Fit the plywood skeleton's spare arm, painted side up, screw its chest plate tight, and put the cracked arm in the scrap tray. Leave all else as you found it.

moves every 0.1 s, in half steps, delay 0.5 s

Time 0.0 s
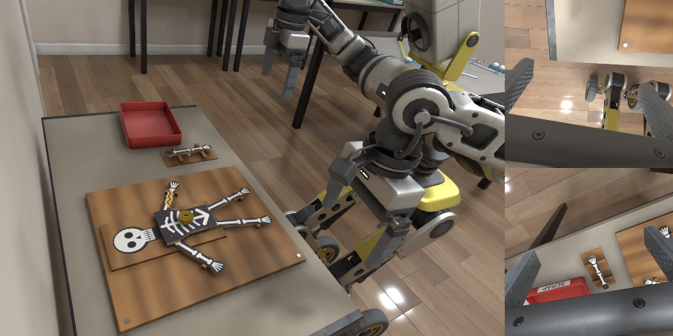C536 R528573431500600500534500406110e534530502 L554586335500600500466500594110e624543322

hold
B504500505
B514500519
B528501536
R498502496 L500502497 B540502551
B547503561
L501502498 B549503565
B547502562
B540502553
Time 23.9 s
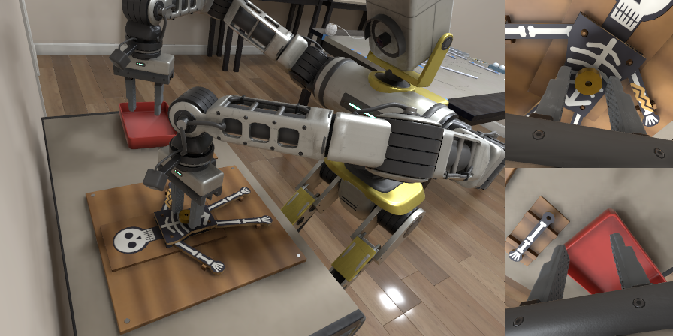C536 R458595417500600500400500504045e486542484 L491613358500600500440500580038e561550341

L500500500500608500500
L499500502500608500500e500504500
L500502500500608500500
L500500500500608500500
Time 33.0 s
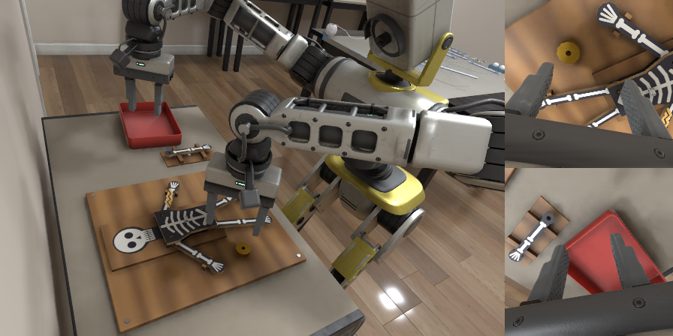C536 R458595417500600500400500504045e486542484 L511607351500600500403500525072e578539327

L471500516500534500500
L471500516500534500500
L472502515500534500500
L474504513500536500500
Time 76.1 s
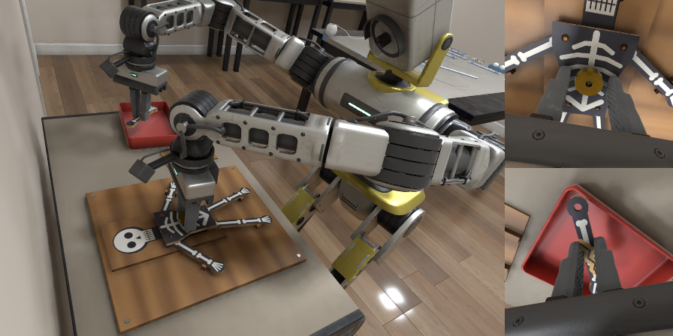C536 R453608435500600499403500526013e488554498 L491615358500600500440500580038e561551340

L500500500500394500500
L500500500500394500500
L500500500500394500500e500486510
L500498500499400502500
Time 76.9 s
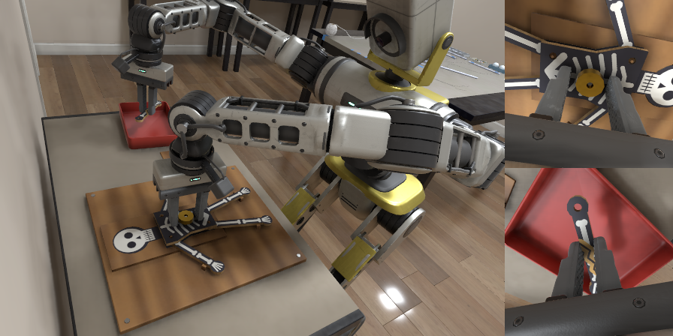C536 R454608439500600500402500521013e490555502 L491615358500600500422500437038e561546343

hold
hold
hold
hold
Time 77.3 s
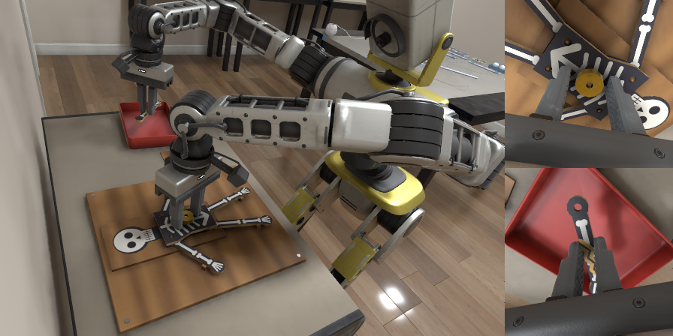C536 R453608440500600500402500521013e490555502 L491615358500600500443500418038e561545344

hold
L500500500500546500500
L500500500500594500500e500510493
L500500500500610500500
L500500500500610500500e500510493
L500500500500610500500
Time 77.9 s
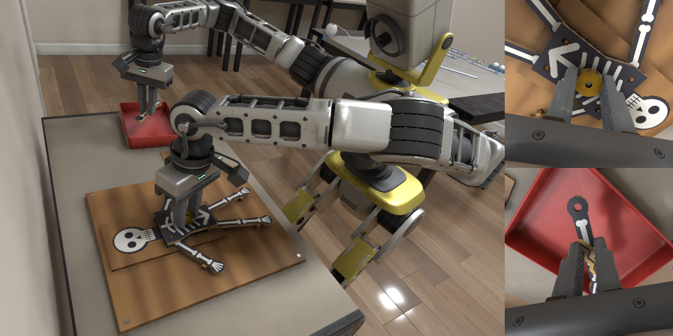C536 R454608440500600500402500521013e490555502 L491615358500600500443500418025e561545344

L500500500500612500500
L500500500500612500500e499512494
L500500500500610500500
L500500500500610500500
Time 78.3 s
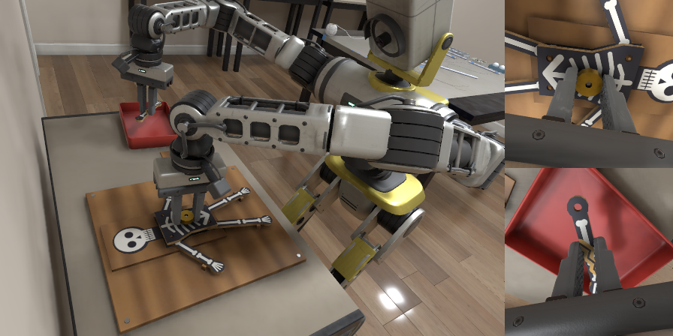C536 R453608439500600500402500521013e490555502 L491615358500600500402500479025e561548342

L500500500500612500500e499512494
L500500500500612500500
L500500500500610500500e500506497
L500500500500610500500
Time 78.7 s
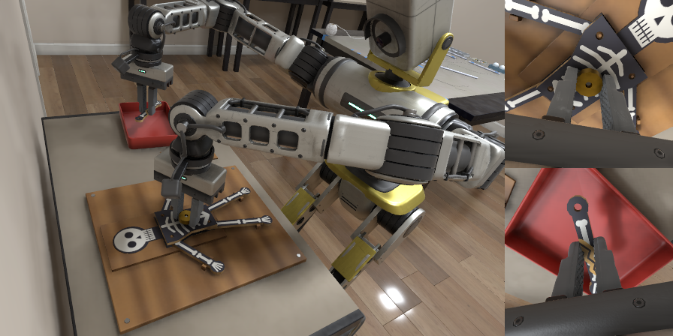C536 R453608440500600500402500521013e490555502 L491615358500600500419500559025e561551341

L500502500500612500500
L500502500500612500500e500508497
L500502500500610500500
L500502500500610500500
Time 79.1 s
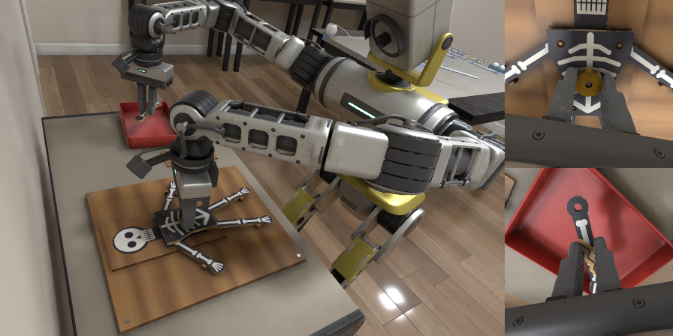C536 R453608439500600500402500521013e490555502 L491615358500600500489500599025e561553339

L500502500500612500500e498508499
L500502500500612500500
L500502500500612500500
L500502500500610500500e498508499
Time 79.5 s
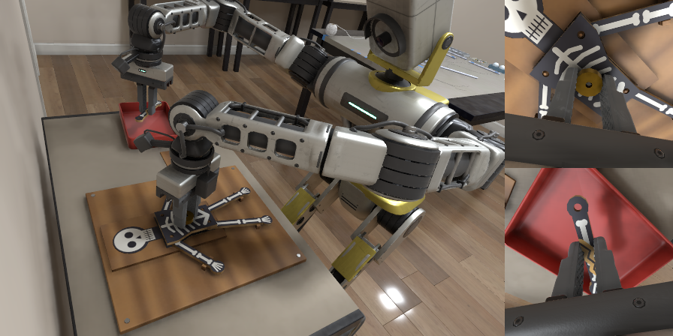C536 R453608440500600500402500521013e490555502 L491615358500600500566500575025e561555339

L500502500500608500500
L500502500500598500500
L500502500500588500500e501504498
L500502500500582500500
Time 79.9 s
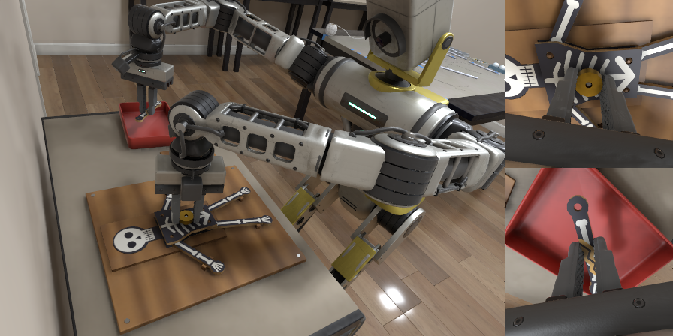C536 R454608440500600500402500521013e490555502 L491615358500600500600500501025e561558338

L500500500500574500500
L500500500500548500500
hold
hold
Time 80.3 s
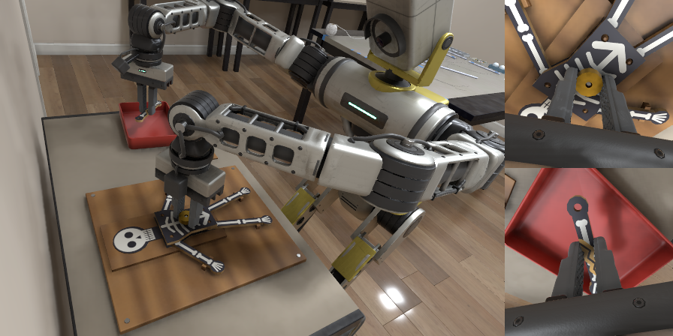C536 R453608439500600500402500521013e490555502 L491615358500600500576500436027e560559338

hold
L500500500500500500524
hold
hold
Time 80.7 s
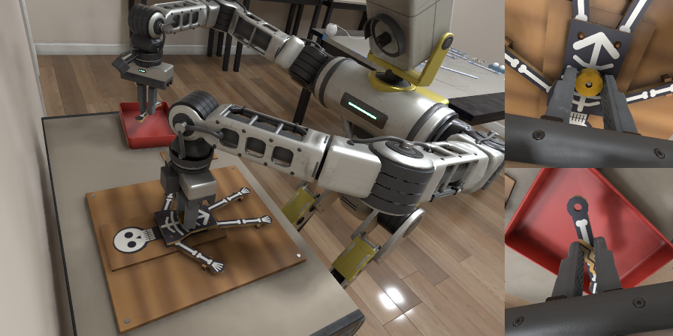C536 R453608440500600500402500521013e490555502 L491615358500600500549500413026e560560338

hold
R500508500 L500484500
R500526500 L500456500e504472505
R500542503 L500426503500500500539
R502548504 L502404504
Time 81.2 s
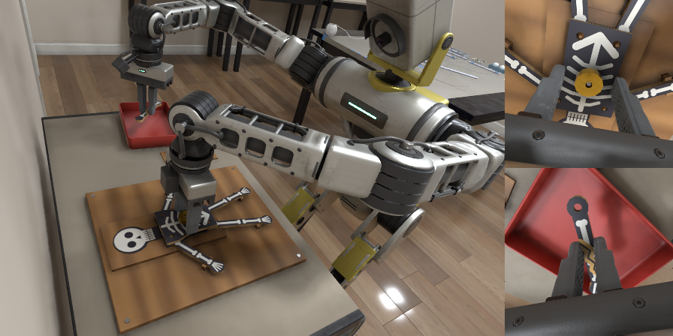C536 R453608440500600500402500521013e490555502 L491615358500600500549500413050e560560338

R502542501 L501402506
R500534500 L501414508
R500522500 L503442507
R500510500 L500476503
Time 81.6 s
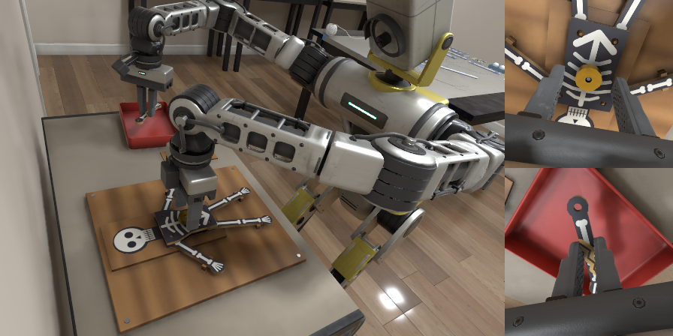C536 R453612440500600500402500521013e489557502 L491608358500600500549500413050e561555339

hold
hold
hold
L500500500
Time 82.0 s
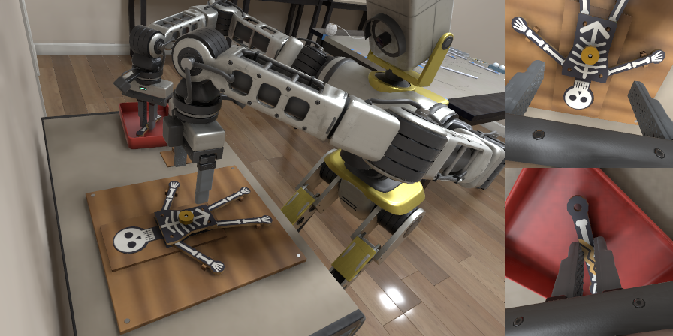C536 R454620440500600500402500521013e489559503 L492589360500600500549500413089e561547343

R500500500500500500521
hold
hold
hold
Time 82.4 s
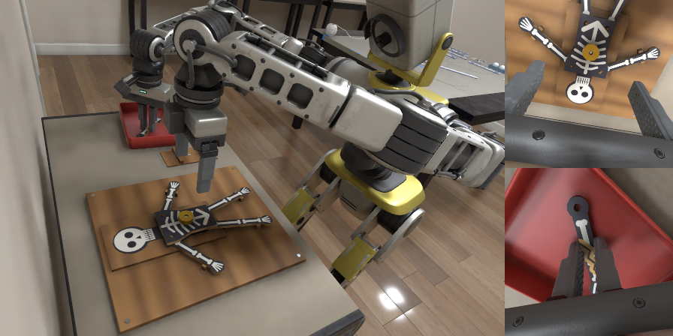C536 R454621440500600500402500521013e489559503 L492587360500600500549500413089e560547344

R500496500
R500480500
R500460500
R501440498
R502426497500500500540e502474494
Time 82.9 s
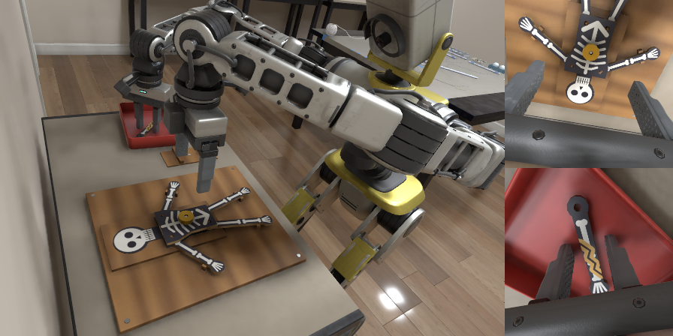C536 R454621440500600500402500521034e489559503 L492587360500600500549500413089e560547344

R509420494500500500540
R514422490500500500536
R514436490
R511452491
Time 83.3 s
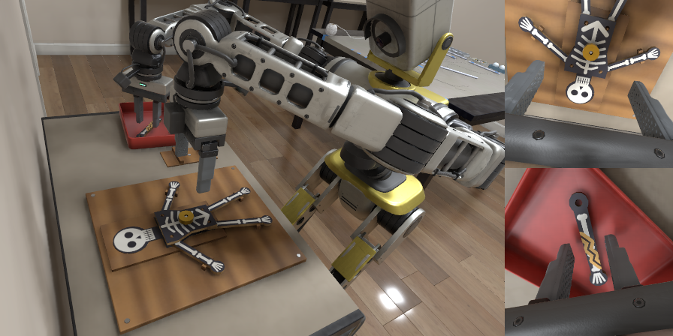C536 R454613440500600500402500521034e489557503 L492587360500600500549500413089e560547344

R506474495
hold
R500500500
hold
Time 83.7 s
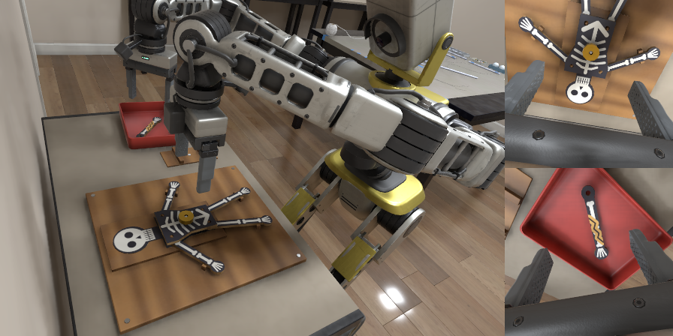C536 R456597438499600500402500521090e490552501 L492587360500600500549500413089e560547344

hold
hold
hold
hold
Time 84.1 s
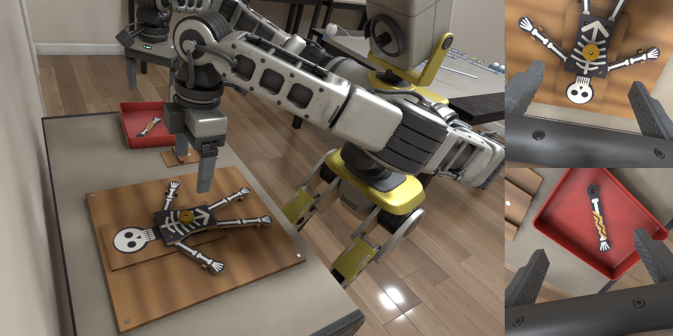C536 R457593437500600500402500521090e490551501 L492587360500600500549500413089e560547344

hold
hold
hold
hold
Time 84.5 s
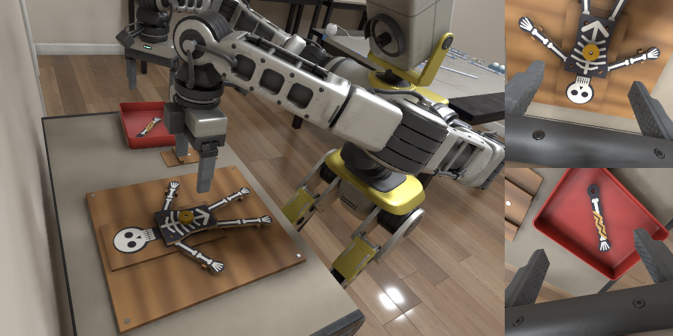C536 R457593437500600500402500521090e490551501 L492587360500600500549500413089e560547344

hold
hold
hold
hold
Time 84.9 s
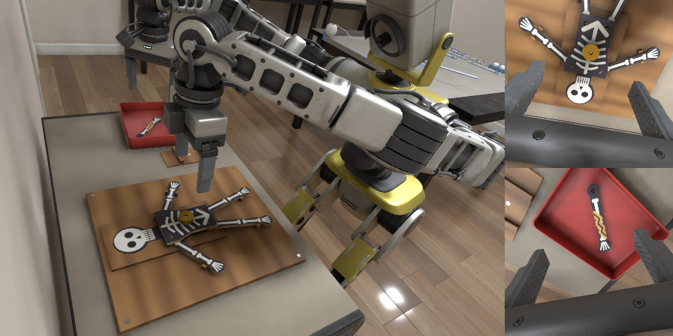C536 R457593437500600500402500521090e490551501 L492587360500600500549500413089e560547344

done
